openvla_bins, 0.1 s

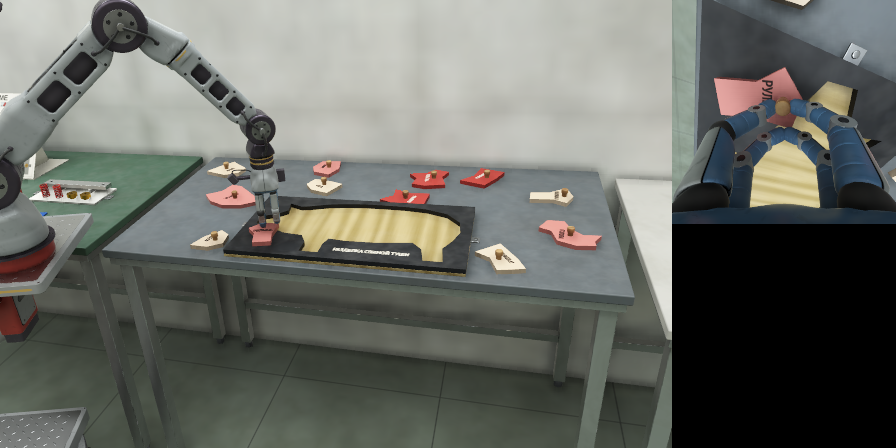R -174 -13 1566, 7 89 45, -12 -44 89, 11, tips 18 -14 146, 18 13 146, -18 5 145, -18 -5 145. Base. Camera 739, -6 -89 -45

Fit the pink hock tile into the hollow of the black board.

143 122 120 130 135 131 0 128 128 128 128 128 128 128 128 128 128 128 128 128 128 128
